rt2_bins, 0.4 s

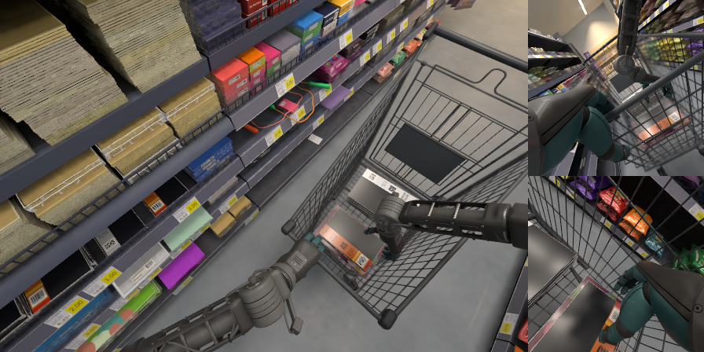R 302 -472 509, 23 15 -96, -83 -49 -27, 73, tips 15 2 125, 21 91 126, 4 91 125, -12 92 122. L 310 -182 681, 15 -30 -94, -42 84 -33, 50, tips 15 -14 124, 21 -78 125, 4 -80 125, -12 -80 122. Base. Head -20 60. Camera 223 -23 1356, 47 -17 -87, -34 -94 0

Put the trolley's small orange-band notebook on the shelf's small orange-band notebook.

0 123 125 103 124 134 129 59 128 128 128 128 128 128 128 128 128 128 128 128 128 128 128 128 128 128 157 128 124 128 128 133 128 128 133 128 128 133 128 128 128 128 128 128
